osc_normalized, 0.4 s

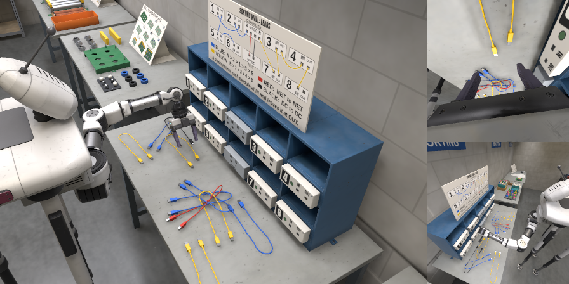R 716 246 126, 2 -43 -90, 100 4 0, 80. Base. Camera 153 -964 1173, 39 68 -62, 87 -50 0

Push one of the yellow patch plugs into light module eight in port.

[0.004, -0.073, -0.385, -0.083, -0.006, -0.002, 0.42, 0.000, 0.000, 0.000]
